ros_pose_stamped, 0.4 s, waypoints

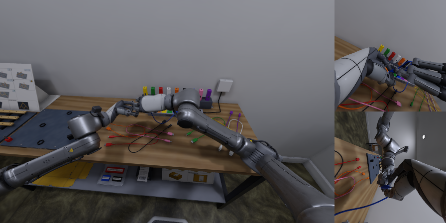R 554 160 189, 59 58 -56, -49 81 33, 13, tips 15 30 134, 17 71 135, 6 47 80, -11 43 71. L 565 176 160, 25 -91 -34, -96 -26 0, 0, tips 18 -42 122, 20 -64 123, 7 -48 68, -11 -47 60. Base. Head 4 42. Camera 138 8 554, 74 5 -67, 7 -100 0
right_pose: {position: {x: 0.5540, y: 0.1600, z: 0.1894}, orientation: {x: -0.163, y: 0.869, z: 0.263, w: 0.386}}
right_gripper: {position: 0.0130}
right_thumb: {thumb_x: 0.0151, thumb_y: 0.0298, thumb_z: 0.1341}
right_index: {index_x: 0.0166, index_y: 0.0712, index_z: 0.1354}
right_middle: {middle_x: 0.0063, middle_y: 0.0467, middle_z: 0.0801}
right_ring: {ring_x: -0.0107, ring_y: 0.0434, ring_z: 0.0711}
left_pose: {position: {x: 0.5650, y: 0.1757, z: 0.1596}, orientation: {x: 0.651, y: -0.497, z: 0.457, w: 0.347}}
left_gripper: {position: 0.0000}
left_thumb: {thumb_x: 0.0184, thumb_y: -0.0423, thumb_z: 0.1216}
left_index: {index_x: 0.0202, index_y: -0.0635, index_z: 0.1229}
left_middle: {middle_x: 0.0069, middle_y: -0.0483, middle_z: 0.0681}
left_ring: {ring_x: -0.0113, ring_y: -0.0471, ring_z: 0.0599}
base: {forward: 0.0000, left: 0.0000, turn_left: 0.000}
head: {pan: 0.074, tilt: 0.737}

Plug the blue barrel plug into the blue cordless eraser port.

right_pose: {position: {x: 0.5597, y: 0.1645, z: 0.1834}, orientation: {x: -0.162, y: 0.869, z: 0.262, w: 0.387}}
right_thumb: {thumb_x: 0.0154, thumb_y: 0.0296, thumb_z: 0.1341}
right_index: {index_x: 0.0167, index_y: 0.0718, index_z: 0.1353}
right_middle: {middle_x: 0.0062, middle_y: 0.0467, middle_z: 0.0801}
right_ring: {ring_x: -0.0106, ring_y: 0.0427, ring_z: 0.0705}
left_pose: {position: {x: 0.5646, y: 0.1761, z: 0.1597}, orientation: {x: 0.650, y: -0.498, z: 0.456, w: 0.348}}
left_gripper: {position: 0.0009}
left_thumb: {thumb_x: 0.0196, thumb_y: -0.0558, thumb_z: 0.1157}
left_index: {index_x: 0.0217, index_y: -0.0498, index_z: 0.1160}
left_middle: {middle_x: 0.0069, middle_y: -0.0480, middle_z: 0.0687}
left_ring: {ring_x: -0.0113, ring_y: -0.0462, ring_z: 0.0602}
base: {forward: 0.0000, left: 0.0002, turn_left: 0.000}
head: {pan: 0.073, tilt: 0.737}
